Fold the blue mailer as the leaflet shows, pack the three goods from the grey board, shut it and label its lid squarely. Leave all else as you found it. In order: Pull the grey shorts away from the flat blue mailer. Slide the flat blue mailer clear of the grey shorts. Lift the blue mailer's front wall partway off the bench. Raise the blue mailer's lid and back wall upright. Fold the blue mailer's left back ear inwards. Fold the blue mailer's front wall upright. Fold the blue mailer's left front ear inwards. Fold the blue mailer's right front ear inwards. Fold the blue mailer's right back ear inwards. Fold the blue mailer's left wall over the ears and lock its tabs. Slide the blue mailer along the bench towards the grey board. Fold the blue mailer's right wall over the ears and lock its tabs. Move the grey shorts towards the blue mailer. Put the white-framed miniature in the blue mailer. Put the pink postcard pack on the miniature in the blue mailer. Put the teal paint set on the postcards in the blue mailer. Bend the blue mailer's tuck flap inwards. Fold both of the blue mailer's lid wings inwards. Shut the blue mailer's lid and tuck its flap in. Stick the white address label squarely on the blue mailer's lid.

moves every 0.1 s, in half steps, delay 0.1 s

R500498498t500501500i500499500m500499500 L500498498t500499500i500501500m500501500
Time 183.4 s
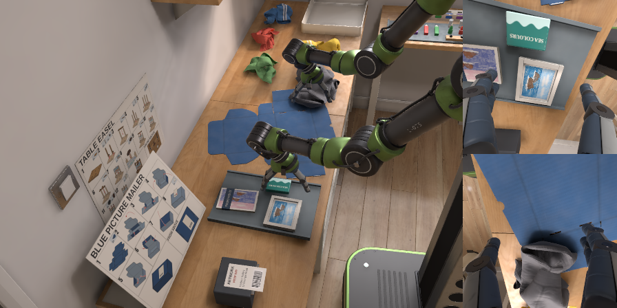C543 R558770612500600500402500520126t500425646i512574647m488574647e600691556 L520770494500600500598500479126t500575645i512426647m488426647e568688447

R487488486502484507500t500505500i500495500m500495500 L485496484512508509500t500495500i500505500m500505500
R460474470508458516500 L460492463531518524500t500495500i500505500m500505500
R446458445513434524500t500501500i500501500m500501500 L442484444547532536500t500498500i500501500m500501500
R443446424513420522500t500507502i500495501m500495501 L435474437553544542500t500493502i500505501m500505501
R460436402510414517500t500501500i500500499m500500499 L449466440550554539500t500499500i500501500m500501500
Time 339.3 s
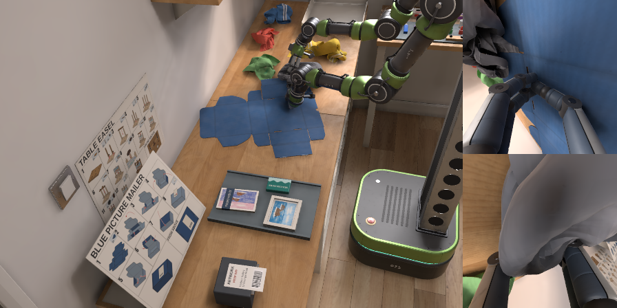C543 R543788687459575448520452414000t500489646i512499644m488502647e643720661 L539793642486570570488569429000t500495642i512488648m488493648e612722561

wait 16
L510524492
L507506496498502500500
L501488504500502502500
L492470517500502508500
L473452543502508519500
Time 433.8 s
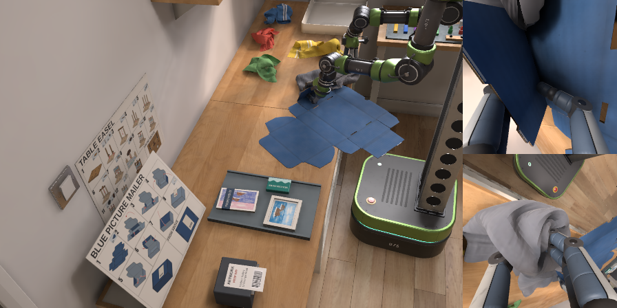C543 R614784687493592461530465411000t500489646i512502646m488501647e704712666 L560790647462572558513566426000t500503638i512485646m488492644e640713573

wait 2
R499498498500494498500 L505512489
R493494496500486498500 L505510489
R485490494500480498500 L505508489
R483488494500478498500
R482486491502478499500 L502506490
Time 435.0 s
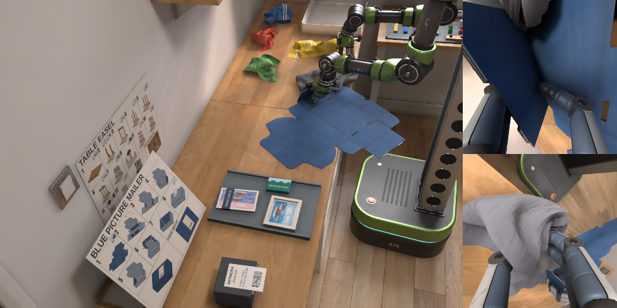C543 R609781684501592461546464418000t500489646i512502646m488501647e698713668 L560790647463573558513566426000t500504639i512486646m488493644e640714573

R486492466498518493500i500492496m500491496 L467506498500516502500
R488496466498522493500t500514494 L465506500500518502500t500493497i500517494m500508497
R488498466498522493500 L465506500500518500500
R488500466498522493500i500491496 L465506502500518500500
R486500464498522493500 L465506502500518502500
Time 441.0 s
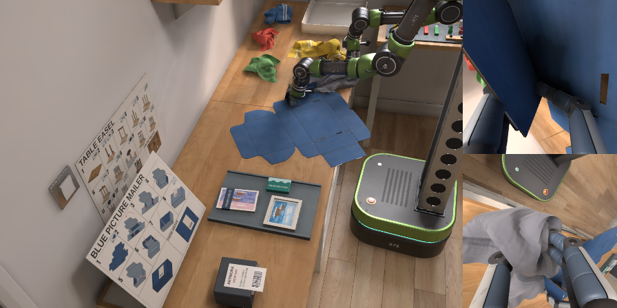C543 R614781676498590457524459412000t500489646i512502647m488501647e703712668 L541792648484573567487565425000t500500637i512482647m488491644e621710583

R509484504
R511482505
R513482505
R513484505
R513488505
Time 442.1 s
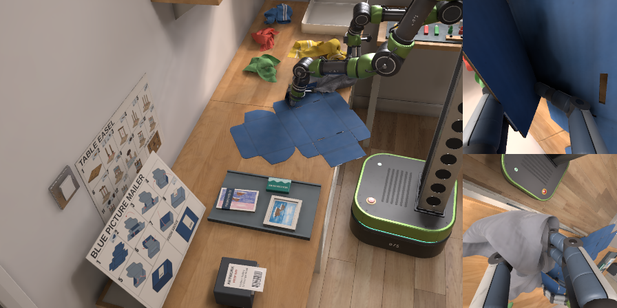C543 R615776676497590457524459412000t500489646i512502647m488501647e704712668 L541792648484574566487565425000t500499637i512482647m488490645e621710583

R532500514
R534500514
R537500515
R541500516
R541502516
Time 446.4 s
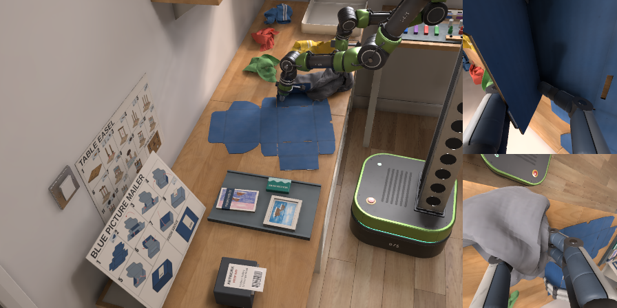C543 R596772663489591459500459409000t500489646i512503647m488502647e689714671 L533788653497578563472560425002t500506640i512484648m488490646e610705589

L505482512483478504500t500529505i500477498m500478501
L505482512483478504500t500532504i500478498m500478501
L506484510483484502500t500531501i500489500m500485501
L504488507483488502500t500525499i500498500
L503492505485494501500t500518499
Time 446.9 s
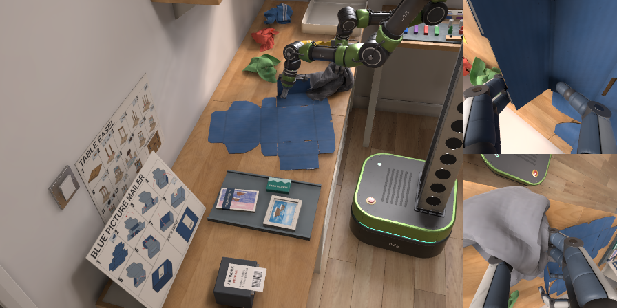C543 R596772663489591459500459409000t500489646i512503647m488502647e689714671 L534784655486584552483549415059t500539645i512460646m488466646e612705592

L503494505485496501500t500510499
L503494505485498501500t500503500
L503492503484496500500t500498501
L503492503484496500500t500491502
L505490505485496501500t500486501
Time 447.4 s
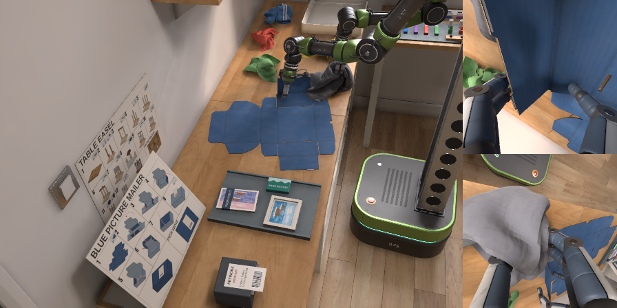C543 R596772663489591459499459409000t500489646i512503647m488502647e689714671 L534783656483590541486539409075t500554644i512462646m488463647e611704596

L505484503487498501500t500488501
L506474499489498501500t500492500
L507458496
L509440490
L515426479502502499500
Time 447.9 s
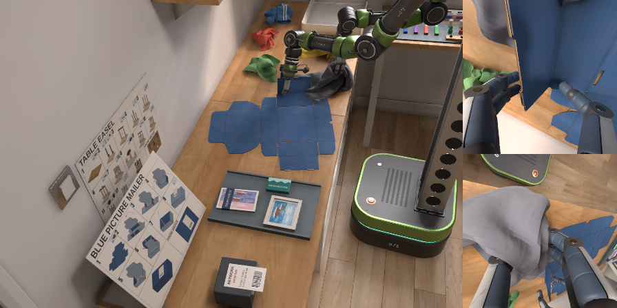C543 R596772663489591459500459409000t500489646i512503647m488502647e689714671 L535779656482593533488531406061t500540646i512462646m488463647e610703599

L521412472508502500500
L529402466515504499500
L531404465517504498500
L525430473515504499500
hold
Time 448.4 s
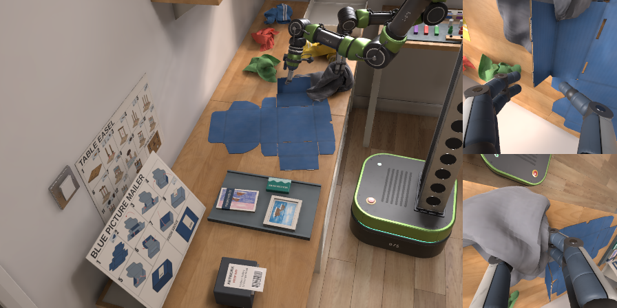C543 R596772663489591459500459409000t500489646i512503647m488502647e689714671 L539762651483591538486536408060t500539645i512462646m488463647e618707591

hold
hold
hold
hold
hold
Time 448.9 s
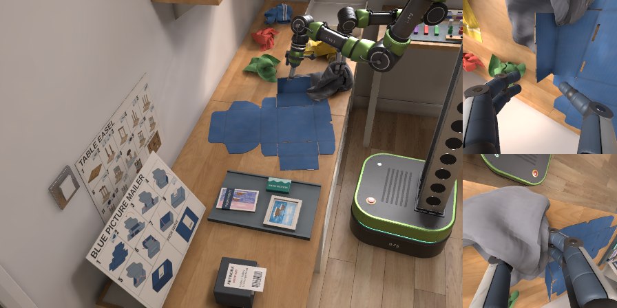C543 R596772663489591459499459409000t500489646i512503647m488502647e688714671 L540758649483589542485540409060t500539645i512462646m488463647e620709589

hold
L504498499
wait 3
L513508474504500499500t500495500i500505500m500505500
L521516449509502498500
L530522427513502499500t500495500i500505500m500505500
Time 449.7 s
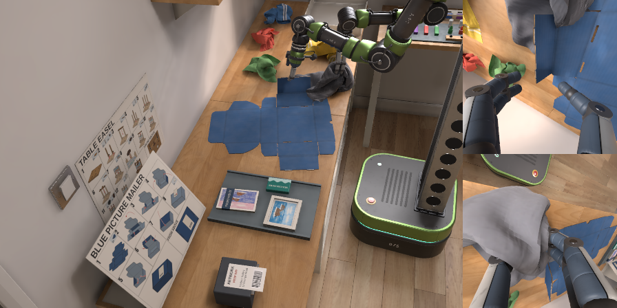C543 R596772663489591459499459409000t500489646i512503647m488502647e689714671 L541758648484589543485541410056t500537646i512464646m488465647e620709588

L532522421515504499500t500495500i500505500m500505500
L532524419516504500500t500495500i500505500m500505500
L533526426515504499500t500495500i500505500m500506500
L531530440515504499500t500495500i500505500m500506500
L527536457513502499500t500495500i500505500m500506500
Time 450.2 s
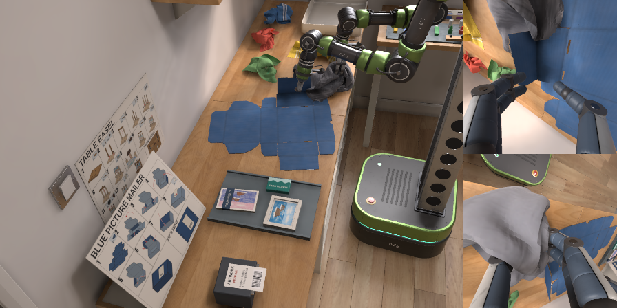C543 R596772663489591459500459409000t500489646i512503647m488502647e689714671 L547763633486584552484550415041t500530646i512471646m488472647e632713577

L525542473511502499500t500495500i500505500m500506500
L525546483510502500500t500495500i500505500m500506500
L523548489510502500500t500495500i500504500m500506500
L523550489510502500500t500495500i500505500m500506500
L521548491508502500500t500495500i500504500m500506500
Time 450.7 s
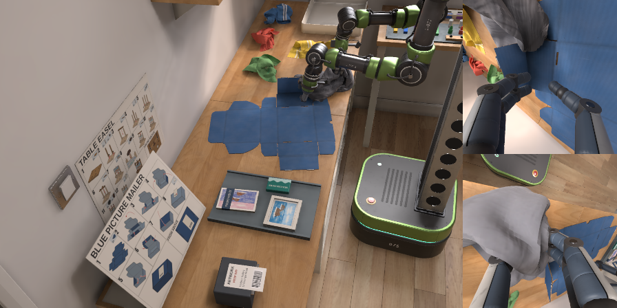C543 R596772663489591459499459409000t500489646i512503647m488502647e688714671 L552772628487580559482557419025t500522646i512478646m488481647e640713572

L521548491508502500500t500495500i500504500m500506500
L516540494t500495500i500504500m500506500
L509534496t500495500i500504500m500506500
L504528499t500495500i500504500m500506500
L502528499t500495500i500504500m500506499
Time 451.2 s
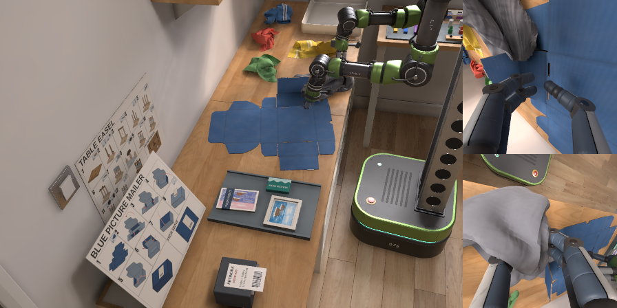C543 R596772663489591459500459409000t500489646i512503647m488502647e688714671 L555781627488577562482560422011t500514646i512484646m488490647e643714570

L502526499t500495500i500505500m500505499
L502528499t500495500i500505500
L502526500t500495500i500505500m500502500
L502528500t500496500i500505500
L502528500i500505500
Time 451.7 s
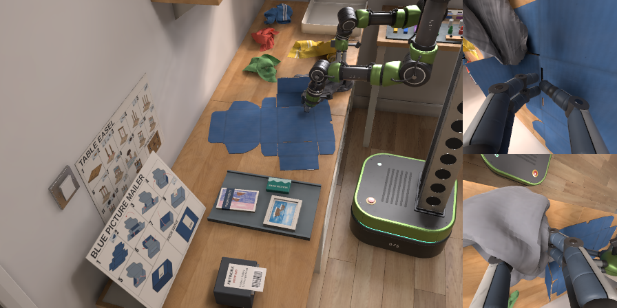C543 R596772663489591459500459409000t500489646i512503647m488502647e688714671 L555787627488577562482560422000t500507646i512490647m488495646e642714570

L502532499i500505500
L500532500t500494497i500503498m500505498
L502532499t500488494i500507496m500509496
L502524499t500484491i500512494m500515493
Lt500483490i500516492m500518491
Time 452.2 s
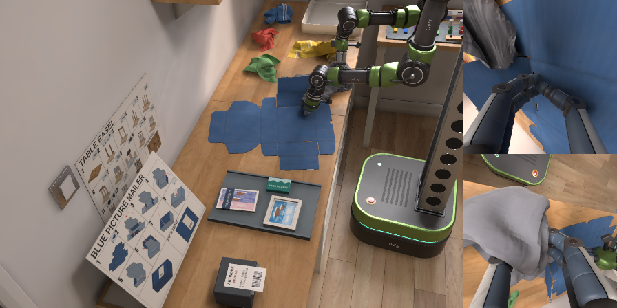C543 R596772663489591459500459409000t500489646i512503647m488502647e688714671 L554792626487577563481560422000t500500643i512493646m488495647e640713571

Lt500488493i500514494m500514493
Lt500493496i500510496m500510495
Lt500497499i500507498m500507497
Lt500501501i500504500m500504499
R493488488499504504500
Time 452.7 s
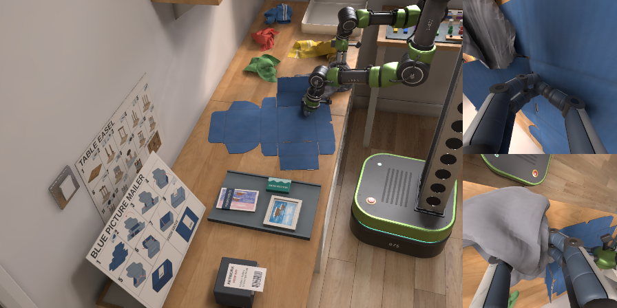C543 R596772663489591459500459409000t500489646i512503647m488502647e688714671 L554792626488576563482561423000t500499642i512492645m488496647e640713571

R481466467499510512500
R470446445500514518500
R463436433501516521500
R454432435501516523500
R443434449500510525500
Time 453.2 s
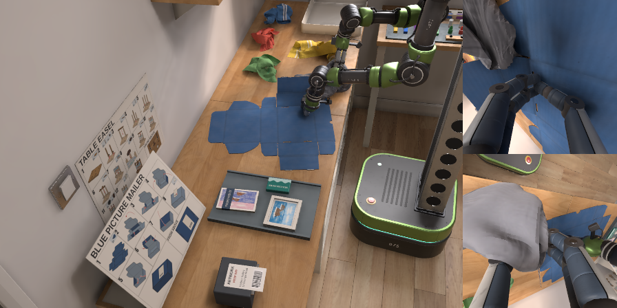C543 R591764654478589461497459409000t500489646i512503647m488502647e689714672 L554792626488577563482561423000t500499643i512492645m488495647e640713571

R429434462500506527500
R420436472499502529500
R417440477501500529500
R412446482502500527500
R408456490502500527500
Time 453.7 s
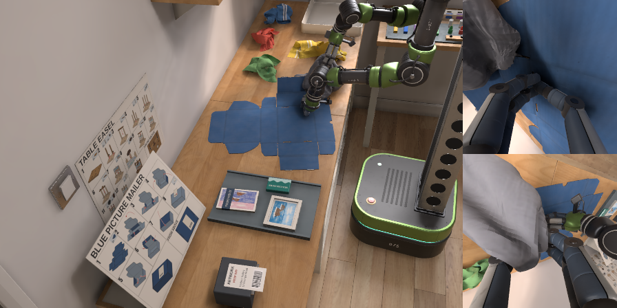C543 R576751647460583462501459409000t500489646i512503647m488502647e682713670 L554792626488577563482561423000t500499643i512492645m488495647e640713571

R402462494502500527500
R413462493500500525500
R435454488501500521500t500515493i500489494m500488494
R459444482500502516500t500517491i500487493m500486493
R477438476501500515500t500516492i500488494m500487494
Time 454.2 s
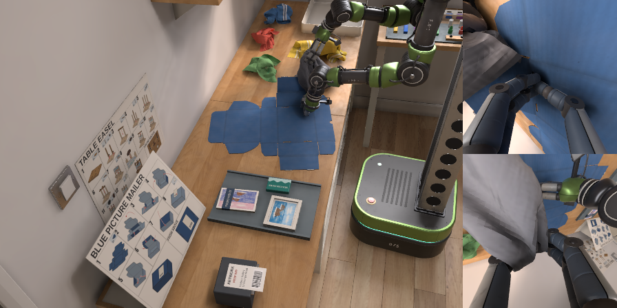C543 R559743645447576463508461408000t500489646i512502647m488502647e673712668 L554792626488577563482561423000t500499643i512492645m488495647e640713571

R489436470501500513500t500513495i500491496m500490496
R496440468
R498442467501500506500t500515493i500489495m500488494
R498446467t500518492i500487494m500487493
R499452469t500520490i500486493m500485492
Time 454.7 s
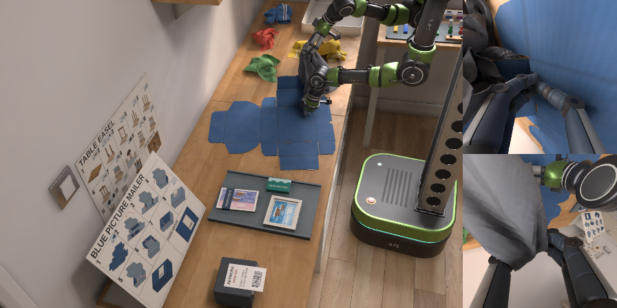C543 R557731639441572463511462408000t500489646i512502647m488501647e670712667 L554792626488577563482561423000t500499643i512492645m488495647e640713571

R500460475t500522489i500484492m500483491
R500472482t500524487i500483491m500482490
Rt500525486i500482490m500481489
hold
Rt500522488i500484491m500483490
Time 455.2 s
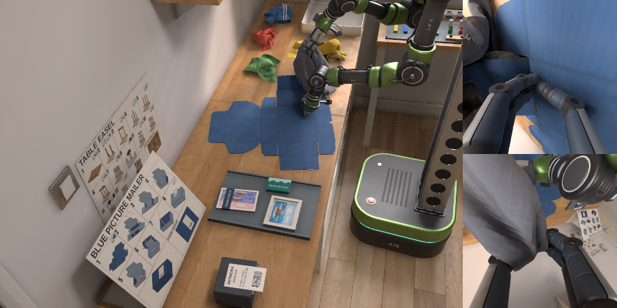C543 R556724635441572463511462408000t500490646i512502647m488501647e666711665 L554792626488577563482561423000t500499643i512492645m488495647e640713571

Rt500519490i500486493m500485492
Rt500521489i500485492m500483491
Rt500524487i500483491m500482490
Ri500482490m500481489
hold
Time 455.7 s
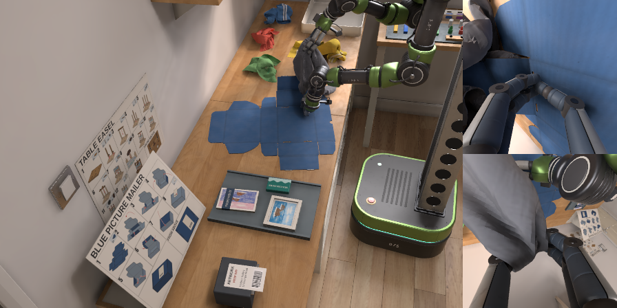C543 R556724635441572463511462408000t500490646i512502647m488501647e666711665 L554792626488577563482561423000t500499643i512492645m488495647e640713571

hold
R516492510
R531488518
R543482525
R545482528t500519490i500486493m500485492
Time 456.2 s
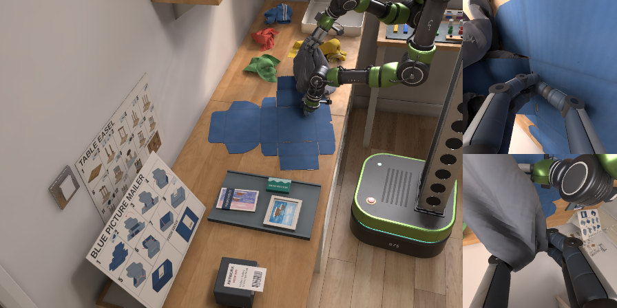C543 R559723637441572463511462408000t500490646i512502647m488501647e668712665 L554792626488577563482561423000t500499643i512492645m488495647e640713571

R547482528t500517492i500488494m500487494
R545482528t500515493i500490495m500489494
R546484530t500513495i500491496m500490496
R546486530t500514494m500489495
R546488530t500513495i500491496m500490496
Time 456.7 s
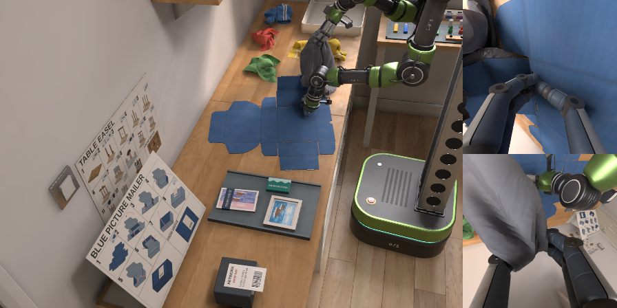C543 R569720642441572463511462408000t500489646i512502647m488502647e676713668 L554792626488577563482561423000t500499643i512492645m488495647e640713571

R544490529t500514494i500490495m500489495
R537490526t500513494i500491495m500490495
R528494519
Rt500514494i500490496m500489495
R507498504t500513494i500491496m500490495
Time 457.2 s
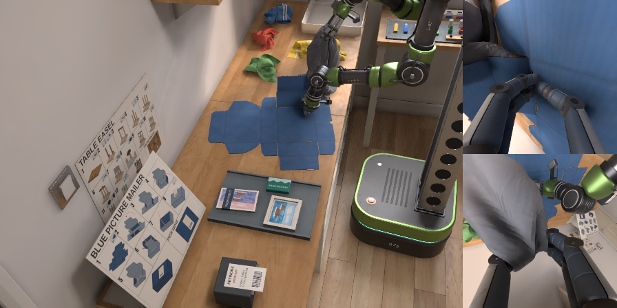C543 R576718647441572463511462408000t500489646i512503647m488502647e683714670 L554792626488577563482561423000t500499643i512492645m488495647e640713571

Rt500514494i500490495m500489495
Rt500516492i500488494m500487494
Rt500519491i500487493m500486493
Rt500521489i500485492m500484491
Rt500523488i500483491m500482490
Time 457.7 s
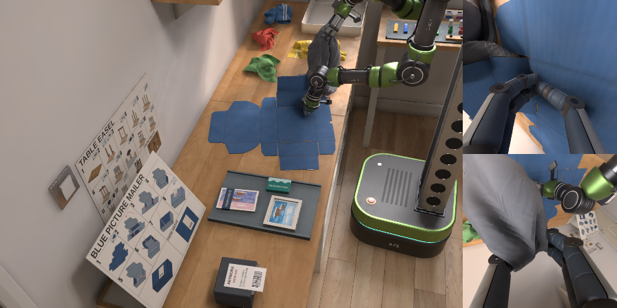C543 R577718647441572463511462408000t500489646i512502647m488502647e684714671 L554792626488577563482561423000t500499643i512492645m488495647e640713571

Rt500525486i500482490m500481489 L506516501
hold
hold
R479500509
R458500519
